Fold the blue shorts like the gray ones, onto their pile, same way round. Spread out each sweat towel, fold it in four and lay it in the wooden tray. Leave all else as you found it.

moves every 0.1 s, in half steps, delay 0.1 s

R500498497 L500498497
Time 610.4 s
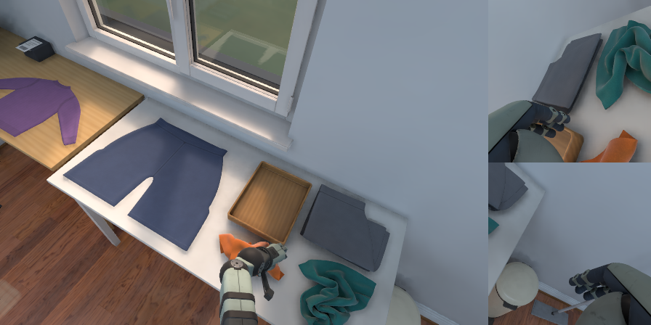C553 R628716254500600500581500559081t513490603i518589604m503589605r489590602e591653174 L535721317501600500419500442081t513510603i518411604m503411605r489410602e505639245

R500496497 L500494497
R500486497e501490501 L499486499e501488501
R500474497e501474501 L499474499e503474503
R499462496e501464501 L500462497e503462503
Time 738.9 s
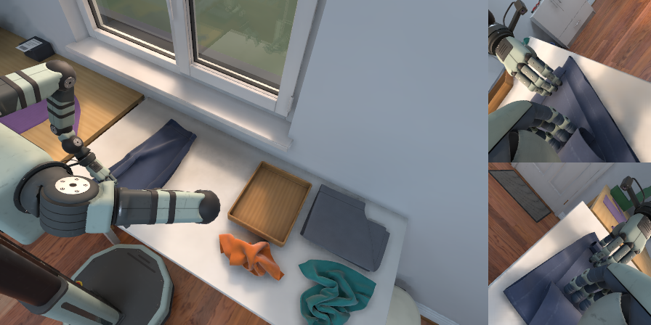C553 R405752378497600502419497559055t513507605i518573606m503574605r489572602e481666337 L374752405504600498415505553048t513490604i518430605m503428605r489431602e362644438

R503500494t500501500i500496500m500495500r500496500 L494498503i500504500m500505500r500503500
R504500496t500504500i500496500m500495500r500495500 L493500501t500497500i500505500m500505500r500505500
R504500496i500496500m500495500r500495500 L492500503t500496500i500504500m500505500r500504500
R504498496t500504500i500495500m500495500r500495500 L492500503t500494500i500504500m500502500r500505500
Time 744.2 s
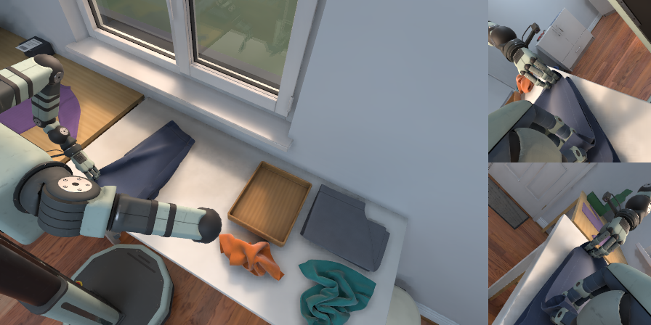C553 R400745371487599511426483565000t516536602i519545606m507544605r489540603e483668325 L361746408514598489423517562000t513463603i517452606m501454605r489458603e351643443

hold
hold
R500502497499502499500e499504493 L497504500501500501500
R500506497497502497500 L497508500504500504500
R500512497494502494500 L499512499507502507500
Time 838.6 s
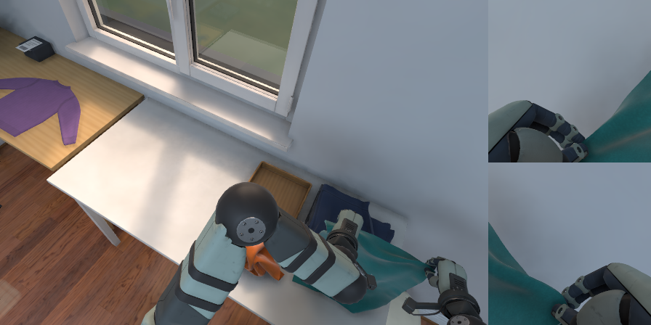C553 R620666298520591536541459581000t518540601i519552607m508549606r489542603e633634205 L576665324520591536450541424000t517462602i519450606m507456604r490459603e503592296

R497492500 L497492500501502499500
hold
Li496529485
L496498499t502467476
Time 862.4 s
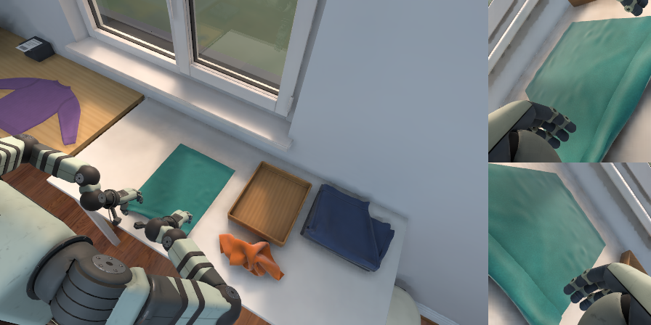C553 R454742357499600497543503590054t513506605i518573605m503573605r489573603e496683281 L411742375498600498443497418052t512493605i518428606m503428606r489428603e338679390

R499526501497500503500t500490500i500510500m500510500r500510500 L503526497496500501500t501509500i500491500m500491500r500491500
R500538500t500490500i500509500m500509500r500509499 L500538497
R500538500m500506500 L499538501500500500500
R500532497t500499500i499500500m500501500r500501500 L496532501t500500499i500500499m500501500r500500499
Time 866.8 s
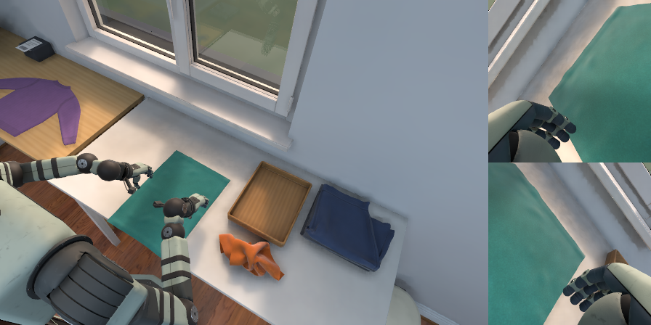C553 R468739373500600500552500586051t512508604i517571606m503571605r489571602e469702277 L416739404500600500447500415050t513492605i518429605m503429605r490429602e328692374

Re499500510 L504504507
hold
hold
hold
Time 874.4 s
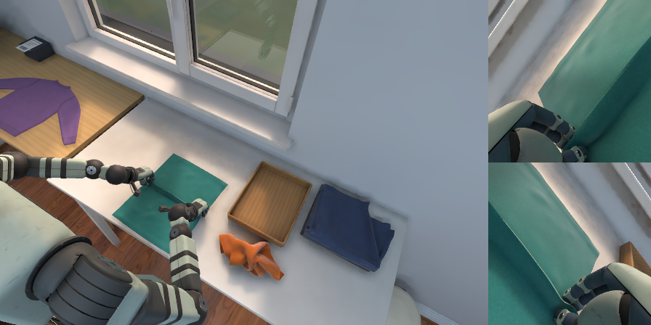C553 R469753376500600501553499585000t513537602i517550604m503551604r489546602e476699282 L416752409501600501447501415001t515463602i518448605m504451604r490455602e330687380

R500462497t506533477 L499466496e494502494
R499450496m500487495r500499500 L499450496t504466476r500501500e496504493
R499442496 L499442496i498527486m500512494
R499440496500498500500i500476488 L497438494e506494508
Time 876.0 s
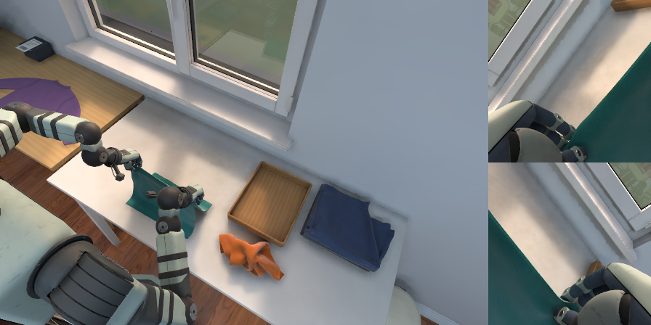C553 R467715369500600500549500587000t514539602i518550605m503549605r489544602e469702280 L412715401501600500446501416001t515464602i518449606m502451605r490456602e343654404

R490446476e538482516 L487444476e537388511
R489452477500498500500e538480516 L487450476500498500500e533404501
R489460480e531482514 L489458477e527424496
R491470483e523486511 L490468482e518446493
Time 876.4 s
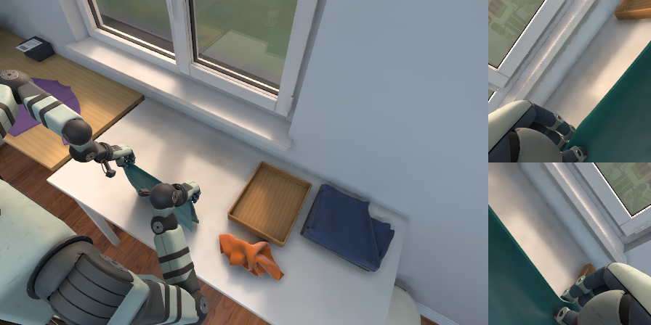C553 R465705365500600500548500588000t514539602i518550605m503549605r489544602e477698282 L410704396500600500447500415001t515464602i518449606m502451605r490456602e351630407

R494480489e514492508 L493480487e510468496
hold
hold
hold
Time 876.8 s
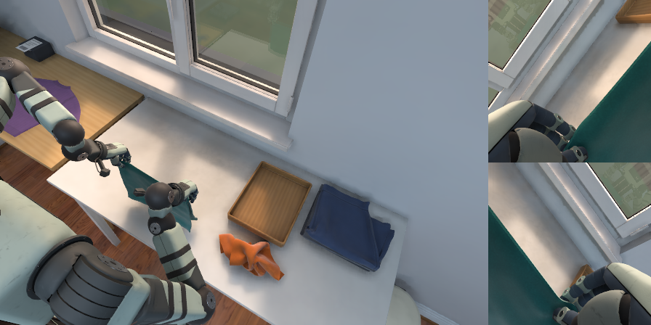C553 R463700362500600500547500588000t514539602i518550605m503549605r489544602e480696284 L408700393500600500447500415001t515464602i518449606m502451605r490456602e354622406

hold
hold
hold
hold
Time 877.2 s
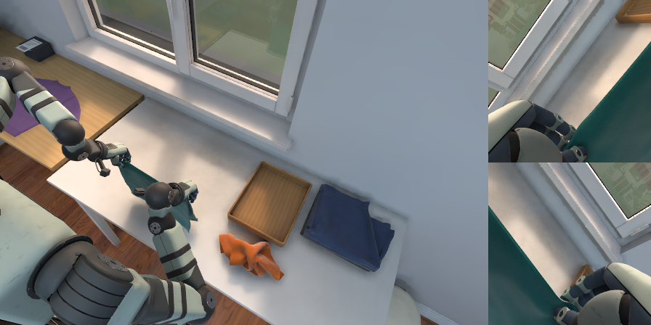C553 R463700362500600500547500588000t514539602i518550605m503549605r489544602e480696284 L408700394500600500447500415001t515464602i518449606m502451605r490456602e354622406

hold
hold
hold
R497498497
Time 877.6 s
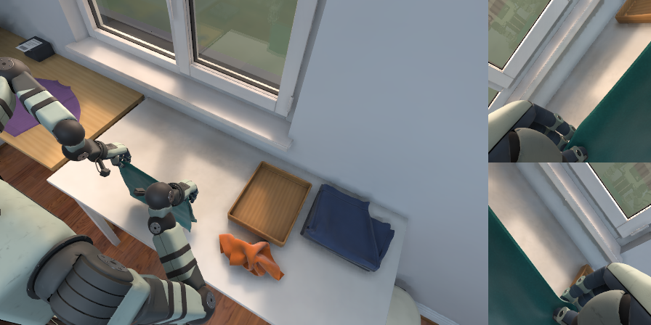C553 R463700362500600500547500588000t514539602i518550605m503549605r489544602e480696284 L408700394500600500447500415001t515464602i518449606m502451605r490456602e354622406

hold
hold
hold
hold
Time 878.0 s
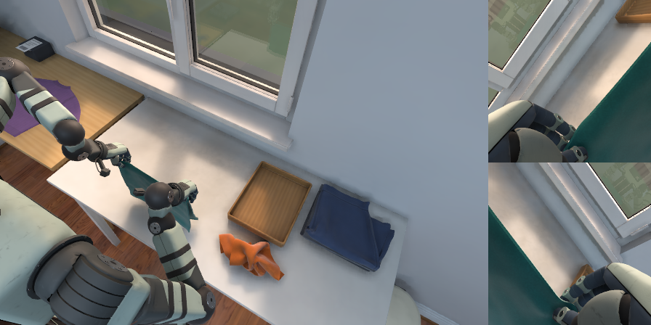C553 R463700362500600500547500588000t514539602i518550605m503549605r489544602e480696284 L408700394500600500447500415001t515464602i518449606m502451605r490456602e353622406

hold
hold
hold
hold
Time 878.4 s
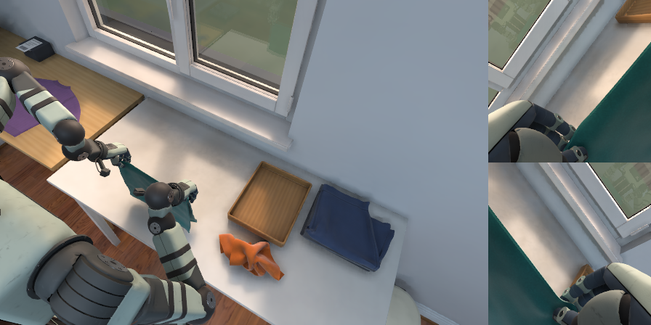C553 R463700362500600500547500588000t514539602i518550605m503549605r489544602e480696284 L408700394500600500447500415001t515464602i518449606m502451605r490456602e353622406

hold
hold
hold
hold
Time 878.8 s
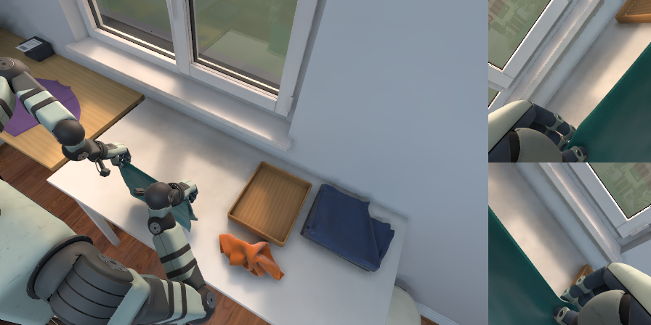C553 R463700362500600500547500588000t514539602i518550605m503549605r489544602e480696284 L408700394500600500447500415001t515464602i518449606m502451605r490456602e353622406

hold
hold
hold
Re516490507
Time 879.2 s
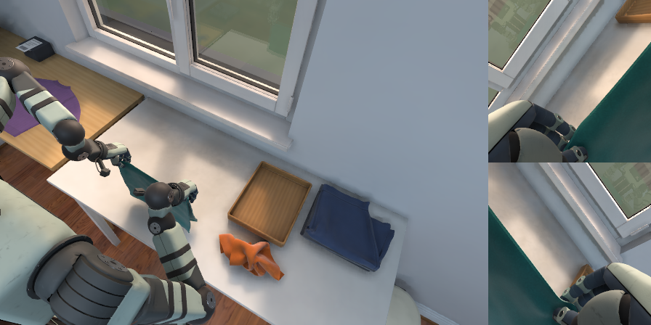C553 R463700362500600500547500588000t514539602i518550605m503549605r489544602e480696284 L408700394500600500447500415001t515464602i518449606m502451605r490456602e353622406

Re538472513
Re550462518
Re548458523
Re544456524
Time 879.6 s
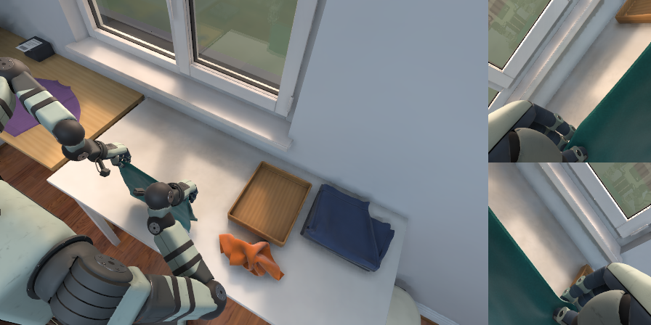C553 R463700362500600500547500588000t514539602i518550605m503549605r489544602e487691286 L408700394500600500447500415001t515464602i518449606m502451605r490456602e353622406

Re540456525
R500498497e535454527
Re531456531
Re527454533
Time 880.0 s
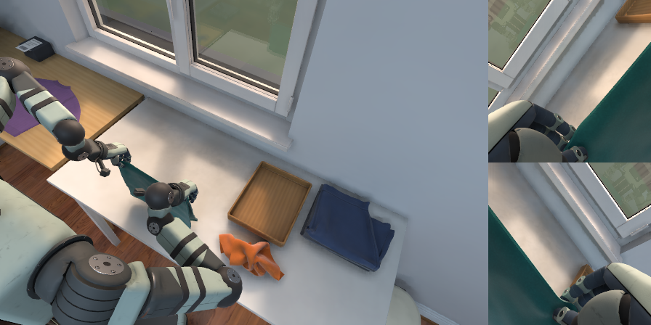C553 R463700362500600500547500588000t514539602i518550605m503549605r489544602e496681291 L408700394500600500447500415001t515464602i518449606m502451605r490456602e354622406

Re523454534
R499498499e521452535
Re517452537
Re513452538
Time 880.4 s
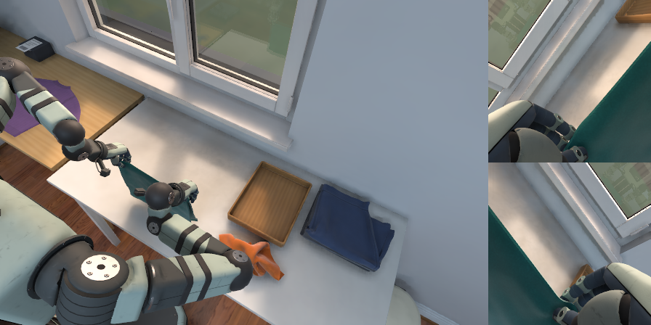C553 R463700363500600500547500588000t514539602i518550605m503549605r489544602e502671298 L409700394500600500447500415001t515464602i518449606m502451605r490456602e354622406

Re510460533
hold
hold
R499498496
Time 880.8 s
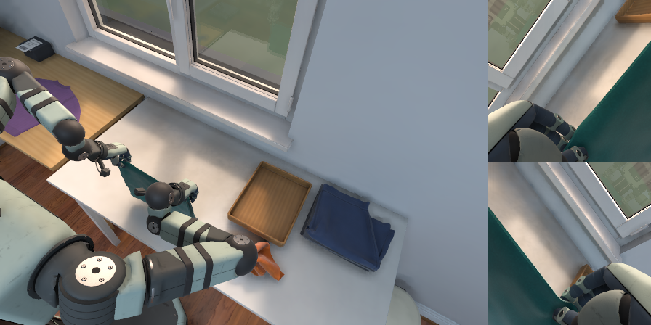C553 R463700363500600500547500588000t514539602i518550605m503549605r489544602e504662304 L409700394500600500447500415001t515464602i518449606m502451605r490456602e354622406

hold
hold
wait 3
R494504489503502497500 L493502487503498500500
R487508479506504497500 L487508479506498497500
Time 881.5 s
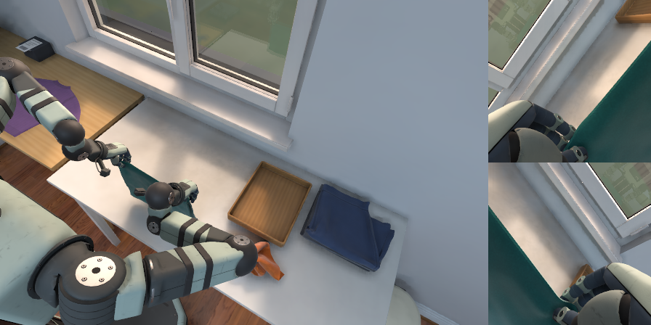C553 R463700363500600500547500588000t514539602i518550605m503549605r489544602e504662304 L409700394500600500447500415001t515464602i518449606m502451605r490456602e354622406

R486514475510504496500e510498473 L489516475508496494500
R487522476511504494500e511494472 L489522475513496493500
R493528484514504492500e514480480 L494524486516496493500
R499526496517502491500e514466494 L500526497517498491500
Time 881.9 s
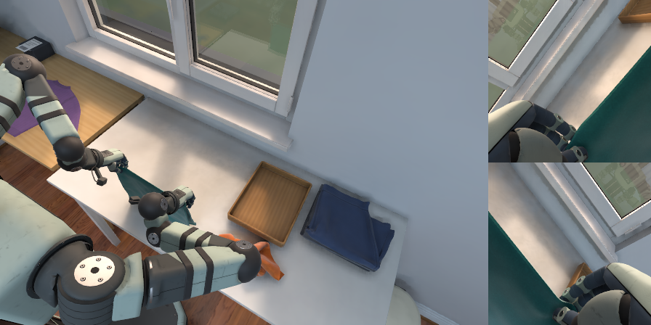C553 R461704359504600506549493587000t514539602i518550605m503549605r489544602e506661300 L406704389504600506449507414001t515464602i518449606m502451605r490456602e371616402

R503524508514500494500e510478499 L506522511514498492500i498528486e613488429
R511514525e494520497 L511512528e523478475
R517508537501500499500e480560492 L516508538r500501500e451476524
R516506544e467582487 L517508542t505465476
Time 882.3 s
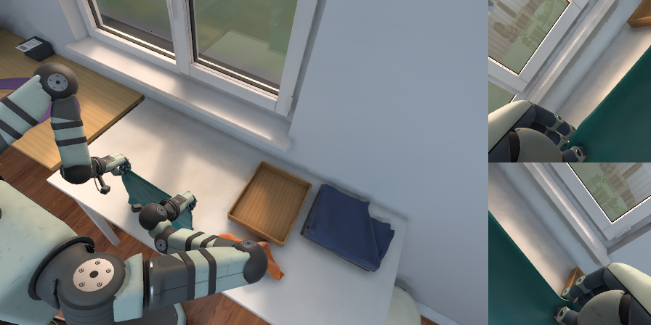C553 R463708361508599515550483585000t514539602i518550605m503549605r489544602e508657299 L408708392508599515451517415001t514464602i518449606m502451605r490456602e391612390

R518506544501498499500e455596483 L520508542m502513494
R518510538e439604476 L521508535
R518512533e424608466 L521510530t505465475
R518512527e414602451 L517512525i498529485r500501500
